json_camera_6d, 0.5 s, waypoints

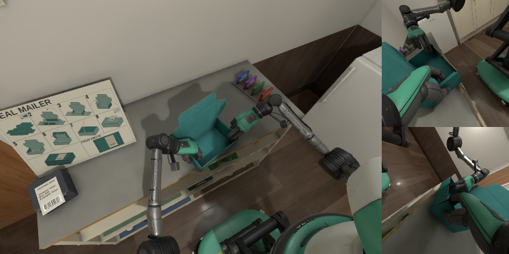R 199 32 847, -38 43 82, -71 43 -55, 9, tips 16 53 122, 24 77 125, 6 77 125, -10 43 56, -22 42 51. L 3 146 783, 8 65 76, -90 38 -23, 4, tips 18 -46 123, 23 -66 124, 7 -63 123, -11 -44 55, -22 -42 51. Base. Camera 1578, 0 -53 -85
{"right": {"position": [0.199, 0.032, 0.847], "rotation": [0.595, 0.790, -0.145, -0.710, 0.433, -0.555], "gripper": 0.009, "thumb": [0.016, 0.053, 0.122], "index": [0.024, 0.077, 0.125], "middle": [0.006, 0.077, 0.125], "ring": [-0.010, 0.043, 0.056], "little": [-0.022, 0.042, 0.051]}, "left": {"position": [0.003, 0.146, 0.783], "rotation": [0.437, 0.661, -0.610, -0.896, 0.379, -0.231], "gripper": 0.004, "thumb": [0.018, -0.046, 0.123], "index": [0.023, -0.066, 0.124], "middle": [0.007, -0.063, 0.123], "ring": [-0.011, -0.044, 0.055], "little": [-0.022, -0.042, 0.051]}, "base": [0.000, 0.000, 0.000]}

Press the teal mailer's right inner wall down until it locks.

{"right": {"position": [0.204, 0.029, 0.851], "rotation": [0.558, 0.813, -0.167, -0.675, 0.327, -0.662], "gripper": 0.000, "thumb": [0.018, 0.069, 0.114], "index": [0.022, 0.061, 0.122], "middle": [0.005, 0.058, 0.118], "ring": [-0.011, 0.043, 0.057], "little": [-0.022, 0.042, 0.051]}, "left": {"position": [-0.001, 0.153, 0.788], "rotation": [0.439, 0.649, -0.621, -0.895, 0.376, -0.240], "gripper": 0.000, "thumb": [0.017, -0.071, 0.110], "index": [0.022, -0.051, 0.120], "middle": [0.006, -0.050, 0.117], "ring": [-0.010, -0.043, 0.056], "little": [-0.021, -0.042, 0.051]}, "base": [0.000, 0.000, 0.000]}
